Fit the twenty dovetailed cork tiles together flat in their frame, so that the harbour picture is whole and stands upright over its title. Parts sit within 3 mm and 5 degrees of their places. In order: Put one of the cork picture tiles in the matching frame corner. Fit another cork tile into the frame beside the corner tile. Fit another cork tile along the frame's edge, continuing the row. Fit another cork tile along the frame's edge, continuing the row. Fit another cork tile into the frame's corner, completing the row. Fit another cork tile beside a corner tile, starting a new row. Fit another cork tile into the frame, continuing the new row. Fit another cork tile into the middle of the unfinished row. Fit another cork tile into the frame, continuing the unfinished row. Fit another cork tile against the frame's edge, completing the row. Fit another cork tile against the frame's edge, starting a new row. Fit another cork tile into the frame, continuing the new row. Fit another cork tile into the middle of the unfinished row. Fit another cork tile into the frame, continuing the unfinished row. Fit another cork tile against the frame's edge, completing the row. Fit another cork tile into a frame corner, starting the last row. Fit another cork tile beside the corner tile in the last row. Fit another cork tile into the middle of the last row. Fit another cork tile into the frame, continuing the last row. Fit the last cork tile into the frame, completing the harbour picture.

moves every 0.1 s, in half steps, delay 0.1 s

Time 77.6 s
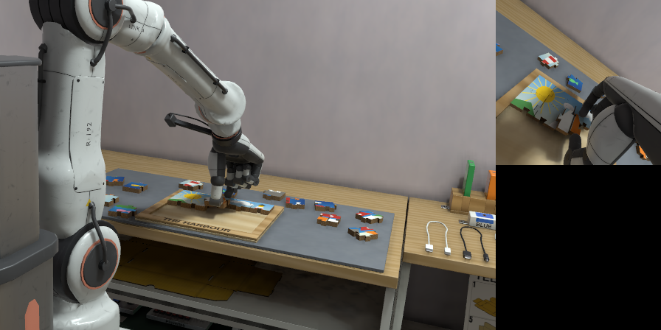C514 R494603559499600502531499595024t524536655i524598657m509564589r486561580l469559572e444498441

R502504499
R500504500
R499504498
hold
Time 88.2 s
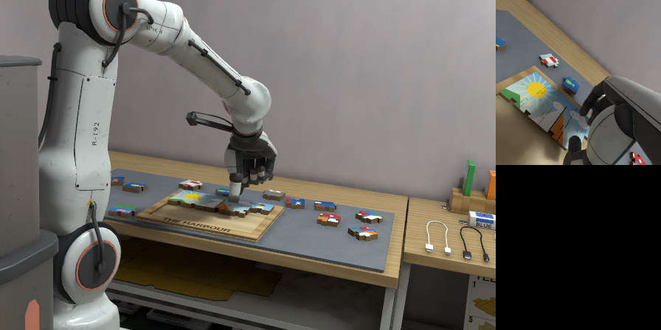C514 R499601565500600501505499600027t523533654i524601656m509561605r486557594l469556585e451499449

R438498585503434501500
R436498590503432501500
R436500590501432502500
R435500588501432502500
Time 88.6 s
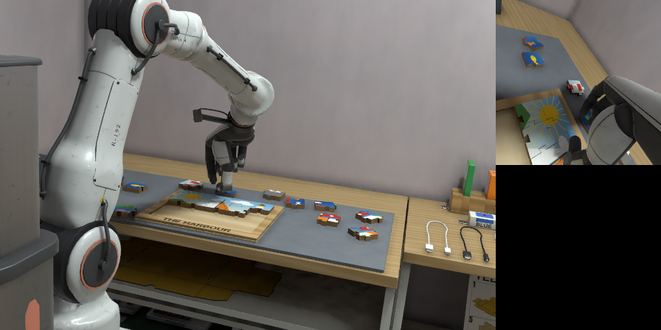C514 R485601583500600500456500590027t523533654i524601656m509561605r486557594l469556585e459505468

R435500588503432503500
R439504582503436503500
R447512570501444502500
R463518550501460502500
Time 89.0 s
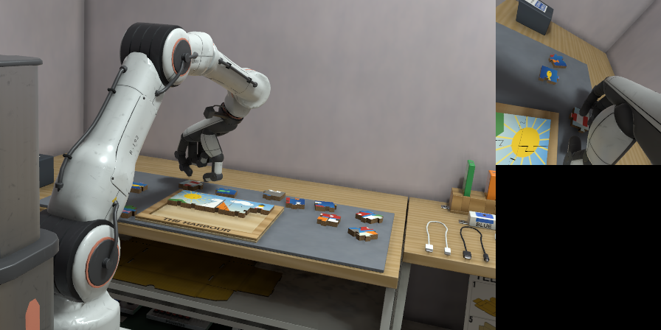C514 R472602601500600500419500559027t523533654i524601656m509561605r486557594l469556585e464520491

R477520533503476503500
R489512515503488503500
hold
hold
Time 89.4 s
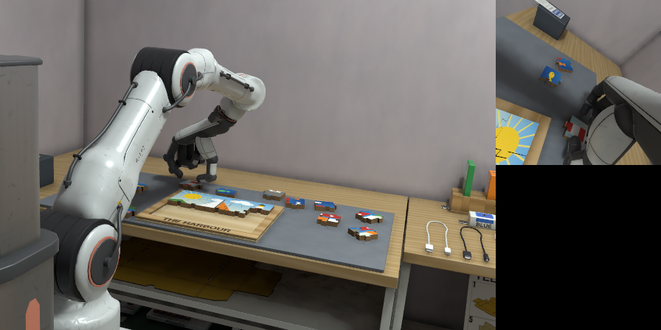C514 R469605606499600501413499549027t523533654i524601656m509561605r486557594l469556585e466526497

hold
R501506497
R501512497500502500500
R502514499
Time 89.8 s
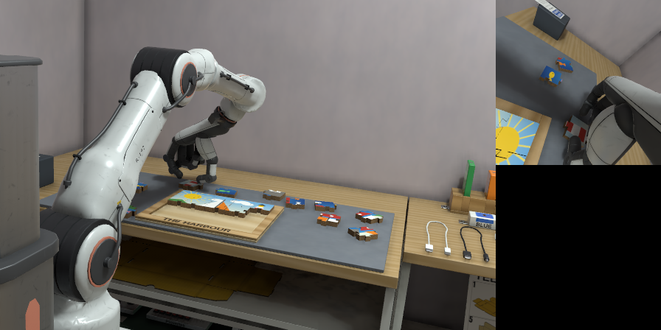C514 R469606606499600501413498549027t523533654i524601656m509561605r486557594l469556585e466526497

R502510499t501505500i500497500
R499506498500500500500t501510500i501492500
R499500498t501511500i501488500
Rt500502499i500498499r500500499l501500499
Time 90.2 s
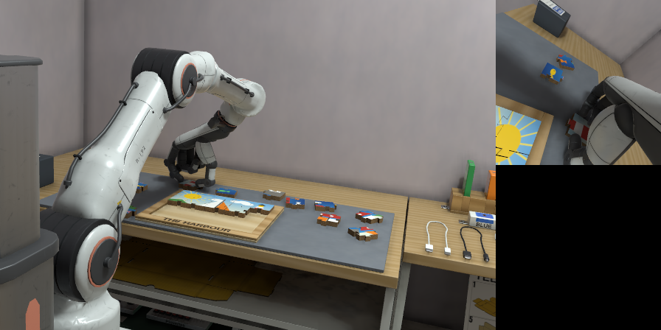C514 R469608606499600501413498550022t524537656i524598658m509561605r486557594l469556585e466526498

Rt500507497i501493496m500500496r500500496l501500496
Rt501513494i502489493m500499495
R501496497t501514495i502488495r500500496l501501496
R499482498t501515495i502486495m500500495r500500496l501501496
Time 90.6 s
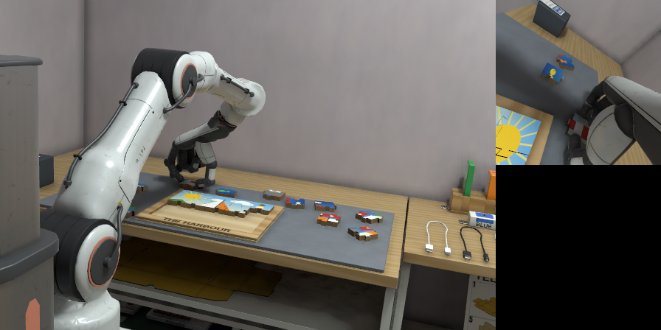C514 R469608606499600501413499550022t524536655i524598656m509561601r486557590l470556581e466526498

R501466497500502500500m500500495r500500496
R505458491500510500500r500501496l500501497
R513464484500522500500m500500496r500501496l500501497
R523474473500542500500m500500496r499501496l500501497
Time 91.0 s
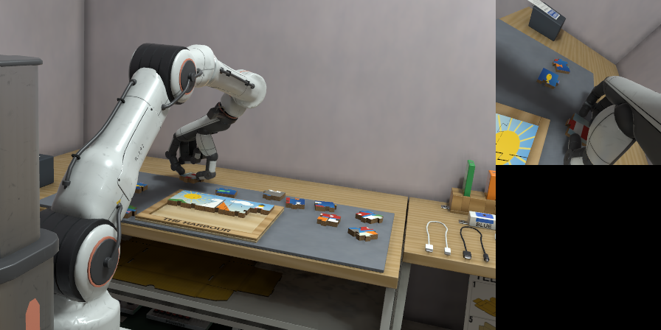C514 R470601604499600501418499557022t524537655i524598657m509561595r486558585l470558576e465522494

R532486463500560500500
R537492454500572500500m500501497r499501497l500501497
R541496448502578499500
R540498451502576499500
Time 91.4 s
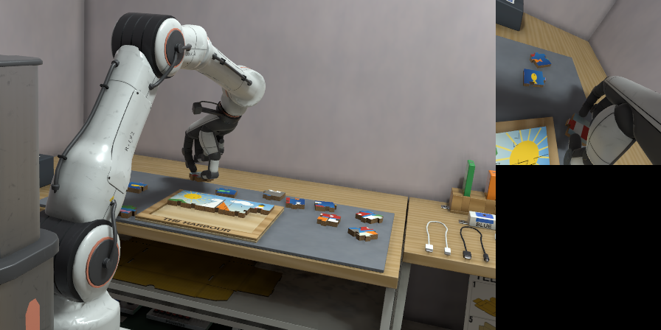C514 R477599597498600500449499586022t524537655i524598657m509562591r486558581l469559573e461512481

R537498454501570497500m500502498r500502499
R531498461499562498500
R528498464499556498500
R525500468498550496500r500502499
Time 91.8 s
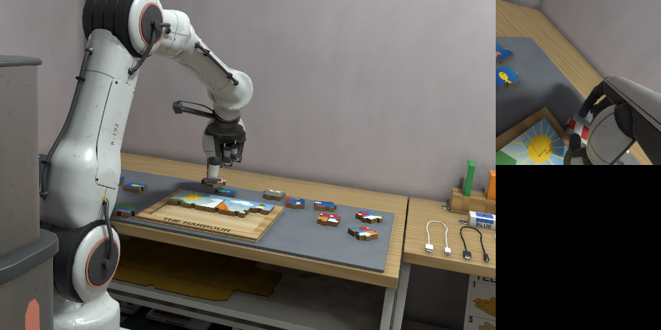C514 R486599587498600501503499600023t524537655i524598657m509564589r486560580l469559572e453502462

R524500470498546496500
R524498470498544496500
R523498471499546498500
R523498471499546498500
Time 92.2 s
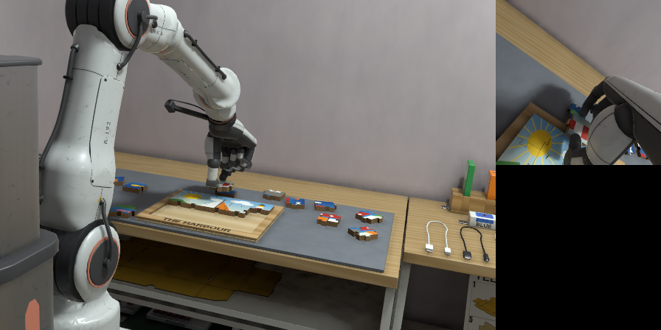C514 R490599582499600502533499594023t524537655i524598657m509564589r486561579l469559572e450501457

R524498470498546496500
R526498470498548496500
R528498469499552498500
R531498465499556498500
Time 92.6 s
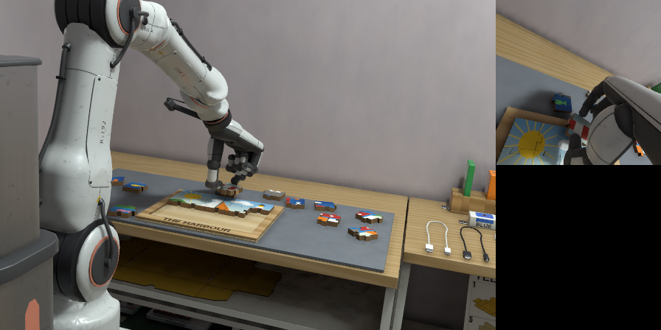C514 R496599575499600503568499574023t524537655i524598657m509564589r486561579l469559572e448499453

R537498459497566497500
R541498453497578497500
R545500451497584499500
R545502451497584499500
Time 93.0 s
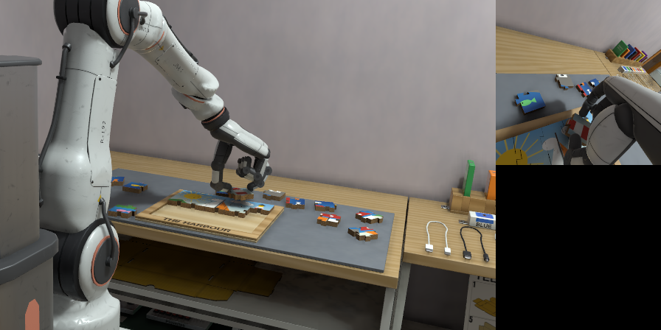C514 R505599565500600503596499527023t524537655i524598657m509564589r486561579l469559572e448500455

R541504453497576499500
R535510459497566497500
R524514470495548498500
R516516480496530500500
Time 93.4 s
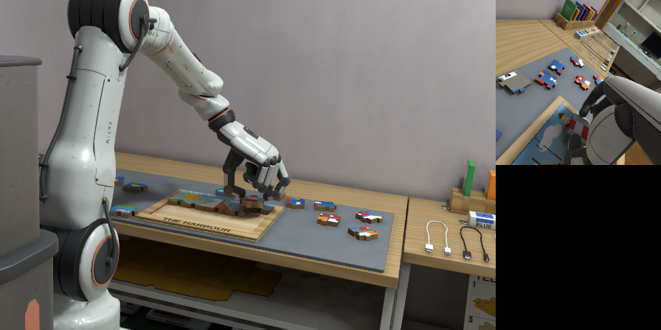C514 R512601557501600502598499479023t524537655i524598657m509564589r486561579l469559572e450502463

R509510490497514499500
hold
hold
R499498498498500501500
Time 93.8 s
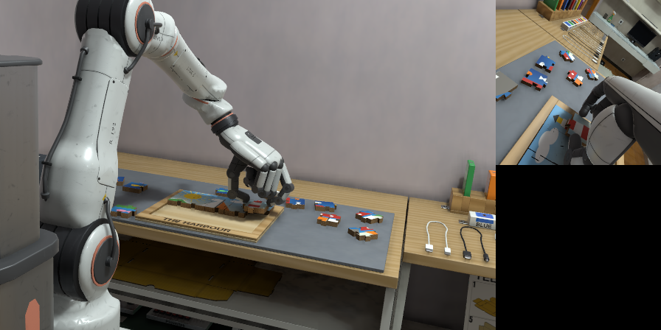C514 R513602556502600501596498473023t524537655i524598657m509564589r486561579l469559572e451503466

R499498498
hold
R499500498
R501502497
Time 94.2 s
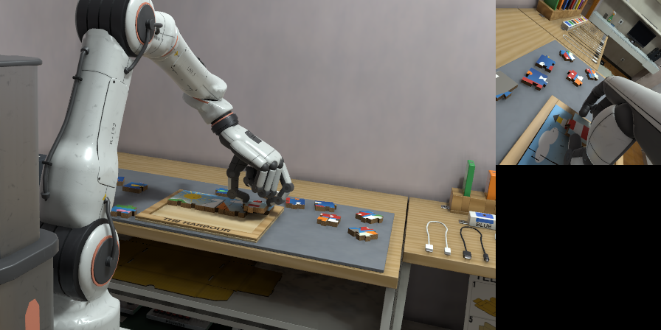C514 R513602556502600500596499473023t524537655i524598657m509564589r486561579l469559572e451503466

R504506494
R504506494500502500500
R502504495
R501504497
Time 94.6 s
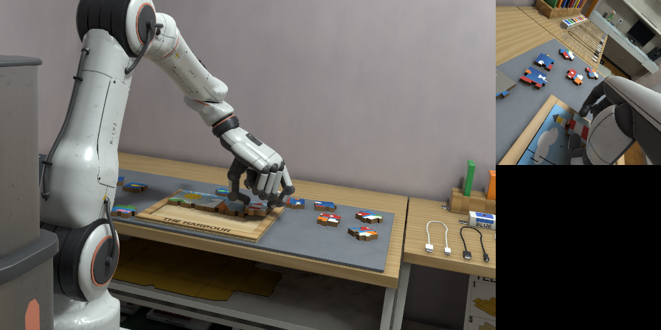C514 R514604555501600500596499472023t524537655i524598657m509564589r486561579l469559572e451503466

R499504498
hold
hold
hold
R499500498502500499500
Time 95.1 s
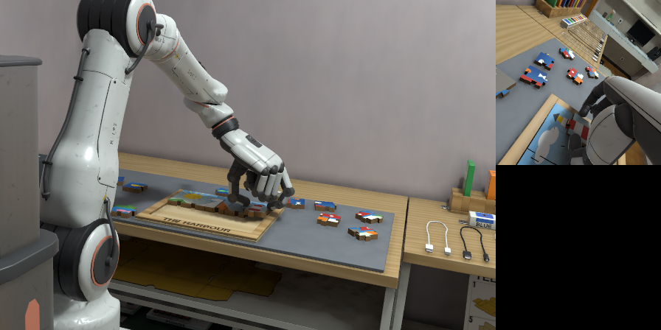C514 R514605555502600500596499472023t524537655i524598657m509564589r486561579l469559572e451503466

R499502498
R498504496
R498506496t501511496i502490496
Rt500504499i500496499
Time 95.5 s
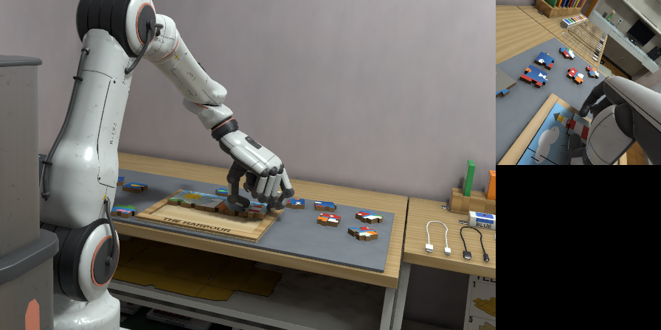C514 R514606555502600501596498472023t524537655i524598657m509564589r486561579l469559572e451503466

Rt500499500i500501500
R500498500t500498500
Rt500497500i500503500
Rt500497500m500499504r500499502l500499502
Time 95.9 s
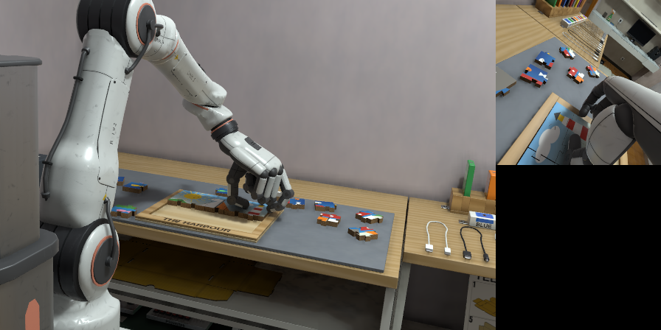C514 R514606555502600501596498472026t524535655i524599657m509564589r486561579l469559572e451503466

Rm500498509r500495505l501496504
Rm500497511r500499507l501498507
R499496498m500499510r500499505l501499504
R499486498m500500507r500499503l500500503
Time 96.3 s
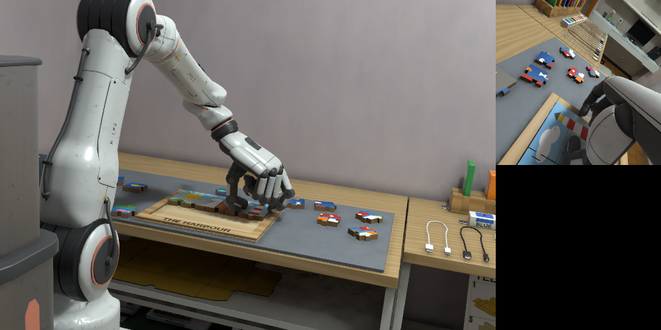C514 R514606555502600501596498472027t524533655i524601657m509561601r486559586l469556578e451503466

R497476497r500500503l500500502
R487474495m500501502r500500503l500500502
R469482493500498500500r500500503l501500502
R441488488m500500501r499500503l501500502
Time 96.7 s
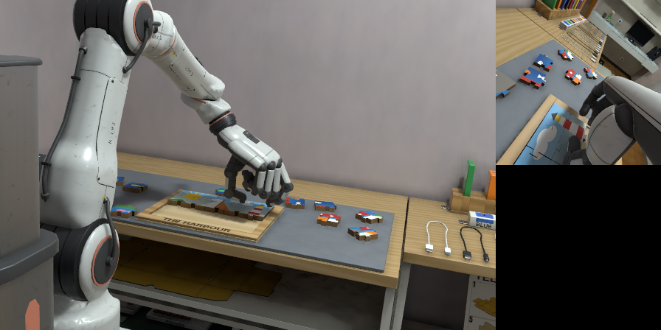C514 R510601554502600501596498473028t524533655i524601657m509562605r486558590l469556581e450502464

R418494485r499500503l501500502
R399496482498498501500r500500503l500500503
R392498480498496501500r500499502
R387498478
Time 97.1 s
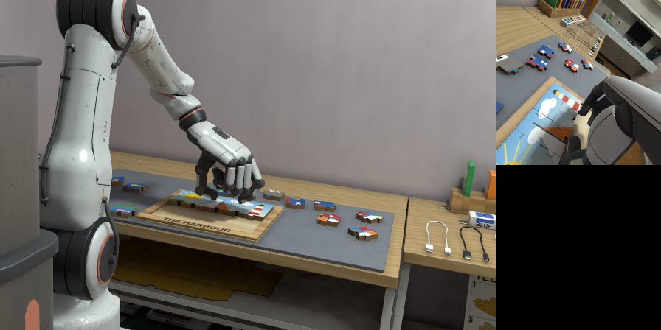C514 R490601550503600501597497474027t524533655i524601657m509562605r486558593l469556584e445500457

R387500478499498503500
R388502480
R386500481498496505500
R387500478
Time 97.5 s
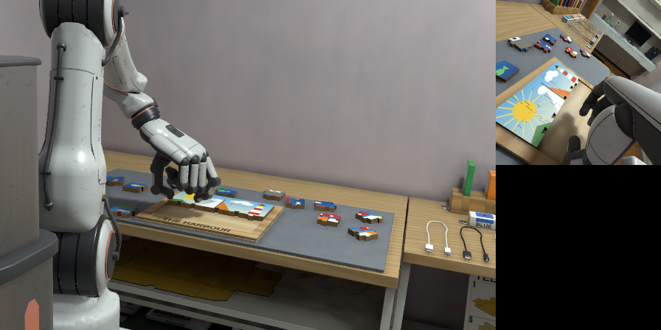C514 R465601546503600500597497476027t524533655i524601657m509562605r486557594l469556584e441499453

R388500480497496503500
R395506481
R409512484
R434518488
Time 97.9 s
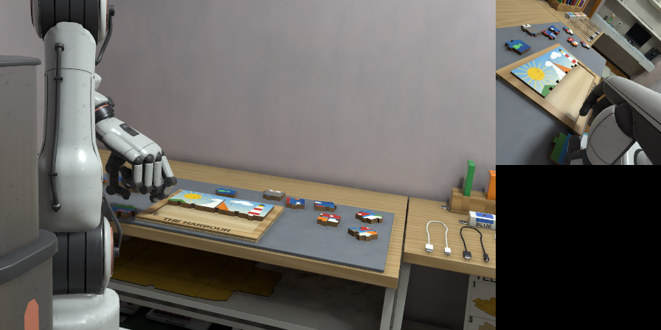C514 R443602542503600500597497478027t524533655i524601657m509562605r486557594l469556584e437500453

R458520492500498504500
R481514495
R495504498
hold
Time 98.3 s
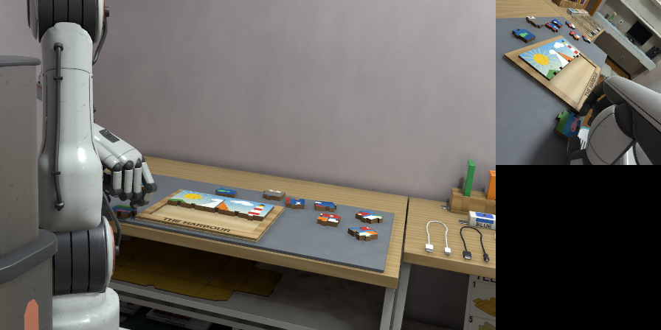C514 R437605541502600499598498479027t524533655i524601657m509562605r486557594l469556584e436500454

hold
R502504499
R502510499
R502514499
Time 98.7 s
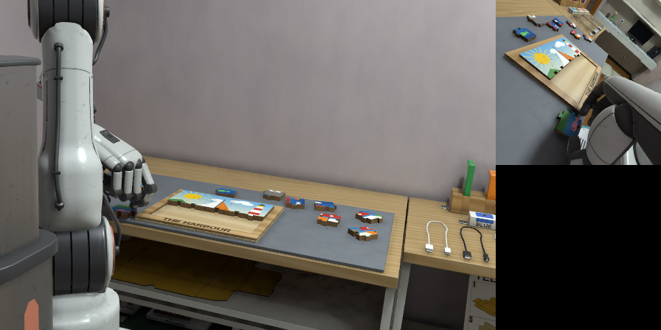C514 R437606541501600499598498479027t524533655i524601657m509562605r486557594l469556584e436500455

R501512497
R501508497
R502502499
hold
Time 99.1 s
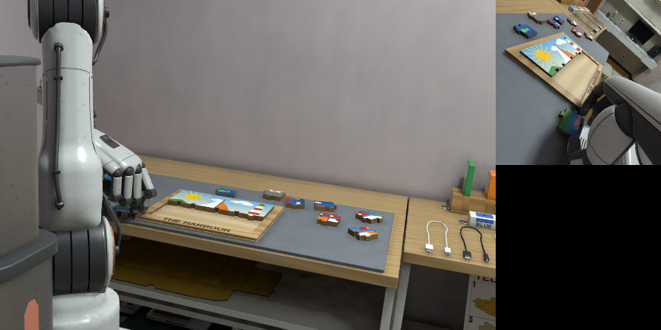C514 R437608541501600499598498479027t524533655i524601657m509562605r486557594l469556584e436500455

Rt500505500i500498500
Rt501510500i501492500
Rt500511500i501489500
Rt500500499i500499499
Rt500505496i501494496m500500497r500500498l501500498
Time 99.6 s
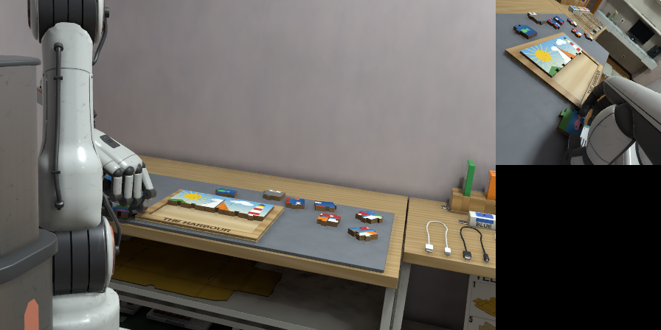C514 R437608541501600500598498479022t524537657i524598658m509562605r486557594l469556584e436500455

Rt501511494i502489494m500499495r500500496l501501496
R501496497t501514495i502487495r500500496
R501482497m500500495r500500496l501501496
R504468498m500500495r500500496l501501497
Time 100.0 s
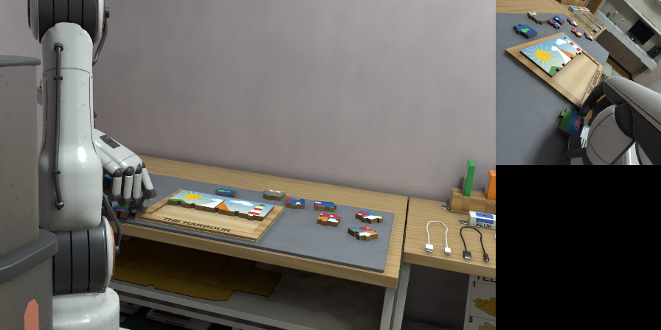C514 R437607541501600499598498479022t524536655i524598656m509561601r486557590l470557581e436500455

R515462505i502486495r500501496l501501497
R530466514500502500500m500500496r500501496l500501497
R556474524500506500500m500500496r500501496l500501497
R577488533502508499500
